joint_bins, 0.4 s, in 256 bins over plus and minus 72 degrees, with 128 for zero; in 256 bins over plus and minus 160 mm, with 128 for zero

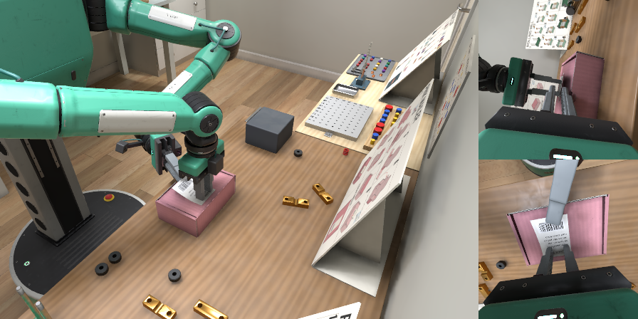R joints 100 12 -113 79 -76 72 62, 644 -13 74, 0 0 -100, -1 100 0, 22. L joints 79 27 -118 120 -25 -75 24, 572 -6 81, 91 -41 -12, -13 0 -99, 13. Torso joints 575. Base. Camera 992 -473 632, -38 68 -63, 86 50 2

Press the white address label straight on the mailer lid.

128 128 128 128 128 128 128 51 128 132 127 136 126 126 126 66 128 128 128 128
